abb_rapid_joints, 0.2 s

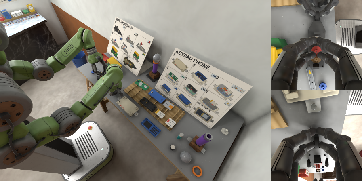R joints -14 -28 71 62 155 124 -25, 439 -32 26, 0 31 -95, -100 1 0, 0, tips 18 -7 146, 18 6 146, -18 11 146, -18 -13 147. L joints 1 -29 74 69 149 146 132, 439 94 95, 1 -43 -90, -100 -1 0, 0, tips 18 5 147, 18 -7 147, -18 -10 145, -18 9 145. Torso joints 683. Base. Camera 255 -529 721, 35 47 -81, 79 -61 -1
T_ROB_R: MoveAbsJ [-13.8,-27.8,70.9,61.6,154.9,123.6,-25.1], vmax, fine, tool0;
T_ROB_R: g_MoveTo 0.0;
T_ROB_R: Set_thumb [18.4,-7.2,146.1];
T_ROB_R: Set_index [18.4,5.8,146.1];
T_ROB_R: Set_middle [-18.4,11.3,146.4];
T_ROB_R: Set_ring [-18.4,-12.7,146.5];
T_ROB_L: MoveAbsJ [0.5,-28.9,74.4,69.0,148.5,146.2,132.2], vmax, fine, tool0;
T_ROB_L: g_MoveTo 0.0;
T_ROB_L: Set_thumb [18.5,5.4,146.7];
T_ROB_L: Set_index [18.4,-6.8,146.8];
T_ROB_L: Set_middle [-18.4,-9.6,144.8];
T_ROB_L: Set_ring [-18.4,9.3,144.8];
Set_torso [682.7];
Set_base [0.0,0.0,0.0];

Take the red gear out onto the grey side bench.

T_ROB_R: MoveAbsJ [-13.8,-27.7,70.8,61.5,154.8,123.4,-25.0], vmax, fine, tool0;
T_ROB_R: Set_thumb [18.4,-5.1,145.2];
T_ROB_R: Set_index [18.4,2.7,144.1];
T_ROB_R: Set_middle [-18.4,5.2,144.4];
T_ROB_R: Set_ring [-18.4,-7.2,144.6];
T_ROB_L: MoveAbsJ [0.4,-28.7,73.8,69.2,148.9,145.7,132.6], vmax, fine, tool0;
T_ROB_L: g_MoveTo 1.2;
T_ROB_L: Set_thumb [18.5,11.4,145.7];
T_ROB_L: Set_index [18.4,-10.8,145.8];
T_ROB_L: Set_middle [-18.4,-14.6,145.8];
T_ROB_L: Set_ring [-18.4,15.3,145.8];
Set_base [-0.1,-0.1,0.0];
